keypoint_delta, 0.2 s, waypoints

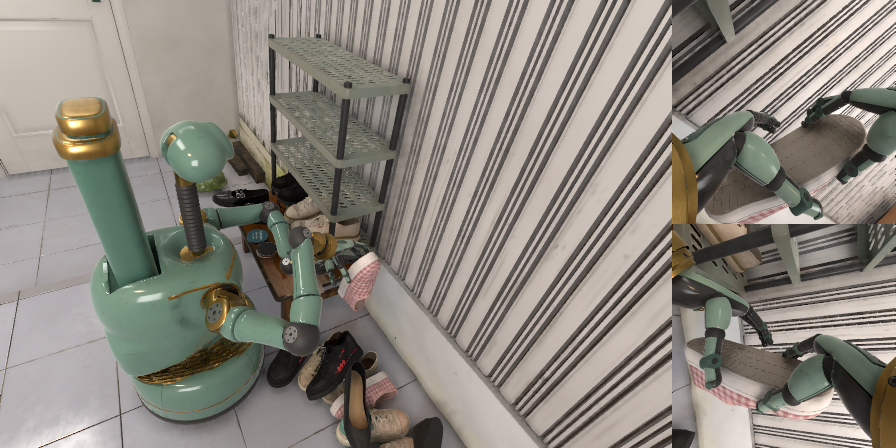R 112 648 643, 54 81 -22, 58 -18 79, 71, tips 13 5 107, 18 84 106, 4 92 104. L 107 692 672, 60 -21 -77, -77 10 -63, 81, tips 13 19 99, 18 -97 99, 4 -98 101. Camera 1150, 6 62 79, 100 -9 0

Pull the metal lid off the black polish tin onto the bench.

R500499500507497510491502487t503542493i497478502m502481501 L514495481500499501500500501t500499500i500499501m500500500
